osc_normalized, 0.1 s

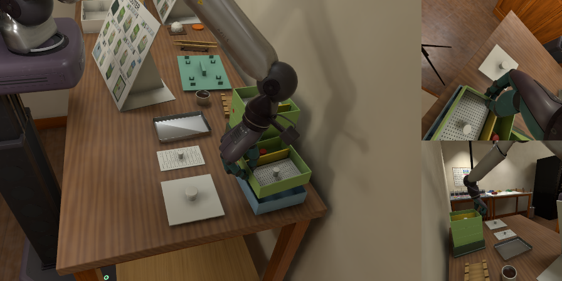R 495 -379 81, 35 3 -94, -94 -1 -35, 0, tips 15 38 124, 24 51 125, 7 52 125, -11 43 56, -22 42 51. Base. Camera 247 -830 625, 24 70 -67, 96 -27 6

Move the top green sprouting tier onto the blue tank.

[-0.005, 0.000, -0.011, 0.000, 0.000, 0.000, 1.00, 0.000, 0.000, 0.000, 0.000, 0.000, 0.000, 0.000, 0.000, 0.000, 0.000, 0.000, 0.000, 0.000, 0.000, 0.000, 0.000, 0.000, 0.000]
